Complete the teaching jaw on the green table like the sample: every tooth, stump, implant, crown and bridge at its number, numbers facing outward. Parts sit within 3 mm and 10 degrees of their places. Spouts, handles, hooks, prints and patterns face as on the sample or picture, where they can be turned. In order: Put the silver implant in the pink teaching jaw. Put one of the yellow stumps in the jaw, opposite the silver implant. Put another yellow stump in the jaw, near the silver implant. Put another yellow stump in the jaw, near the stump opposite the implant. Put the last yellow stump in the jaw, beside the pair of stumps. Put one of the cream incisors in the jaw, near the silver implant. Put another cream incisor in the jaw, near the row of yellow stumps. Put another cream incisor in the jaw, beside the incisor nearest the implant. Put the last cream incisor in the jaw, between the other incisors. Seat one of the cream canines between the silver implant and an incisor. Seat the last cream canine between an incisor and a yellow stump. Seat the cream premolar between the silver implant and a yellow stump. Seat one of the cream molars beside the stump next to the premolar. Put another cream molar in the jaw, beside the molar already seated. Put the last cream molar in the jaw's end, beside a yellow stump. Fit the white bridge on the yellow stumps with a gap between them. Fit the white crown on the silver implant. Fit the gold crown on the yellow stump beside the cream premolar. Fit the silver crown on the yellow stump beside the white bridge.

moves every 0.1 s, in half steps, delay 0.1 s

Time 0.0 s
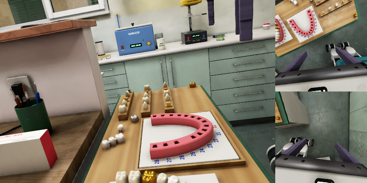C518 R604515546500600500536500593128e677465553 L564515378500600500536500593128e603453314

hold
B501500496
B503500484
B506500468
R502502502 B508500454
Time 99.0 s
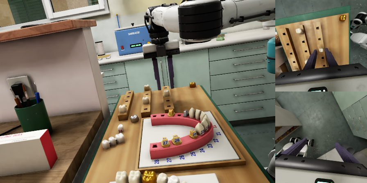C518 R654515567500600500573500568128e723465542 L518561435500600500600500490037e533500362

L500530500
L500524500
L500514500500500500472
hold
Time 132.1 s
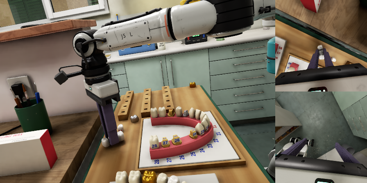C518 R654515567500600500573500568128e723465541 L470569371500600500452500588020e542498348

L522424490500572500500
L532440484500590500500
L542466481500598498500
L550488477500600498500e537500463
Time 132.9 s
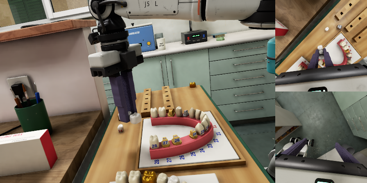C518 R654514567500600500573500568128e723465541 L487552363499600500572500570020e556496335

L562500473500602498500e556502467
L560500473500602500500
L560500473500600500500
L558500473500600498500
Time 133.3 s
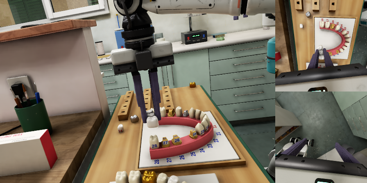C518 R654515567500600500573500568128e723465541 L501552357499600500600501499020e569496327

L554500477500600498500e552506481
L546500481500600500500e548508485
L536500485500596500500e538508489
L526500488500586498500e522506494
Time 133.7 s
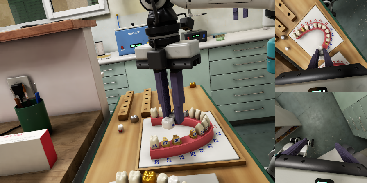C518 R654515567500600500573500568128e723465541 L513552352499600500572500430020e581497322

L514506492500562498500
L508512496500538500500
L504514498500518500500
L500512500
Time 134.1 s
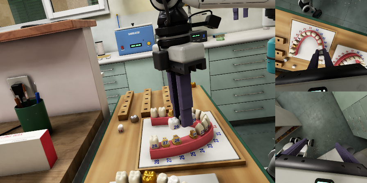C518 R654515567500600500573500568128e723465541 L517554350500600500530500405020e585498321

L500506500500500500500
L500502500
hold
hold
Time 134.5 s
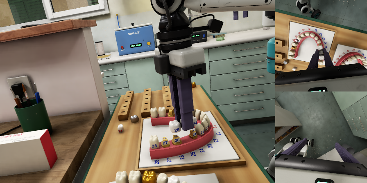C518 R654515567500600500573500568128e723465541 L517555350500600500528500404020e586498321

hold
L500506500500502500500
L500512500
L500514500500502500500
L500514500
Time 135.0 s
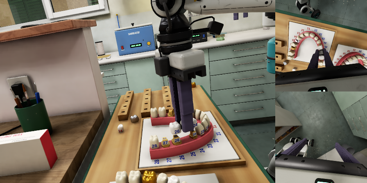C518 R654515567500600500573500568128e723465541 L517557350500600500527500404020e586498321

L500514500
L500516500
L500524500
L500532500
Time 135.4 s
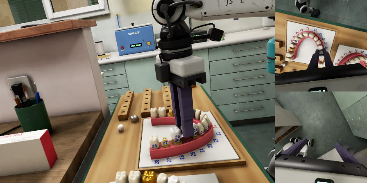C518 R654515567500600500573500568128e723465541 L517560350500600500527500404020e586498321

L500526500
hold
hold
hold
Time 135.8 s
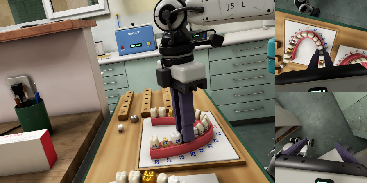C518 R655515567500600500573501568128e723465541 L517562350499600500527500404020e586498321

L500508500
L500502500500500498510
hold
hold
hold
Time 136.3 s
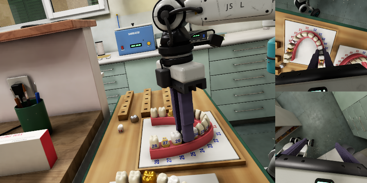C518 R654515567500600500573500568128e723465541 L517562350500600500527500404020e586498321

L500498500
L500486500e500504500
L500474500500498500500e498502500
L496460504500486500500e494498500
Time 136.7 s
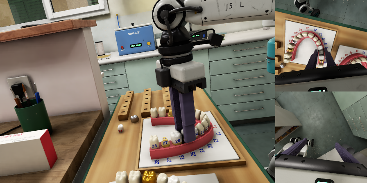C518 R654515567500600500573500568128e723465541 L517561350500600500527500404030e586498321

L490452510500470500507e484496502
L478466520500446500500e470492510
L468486530500424500500e458496511
L455498539500410500500
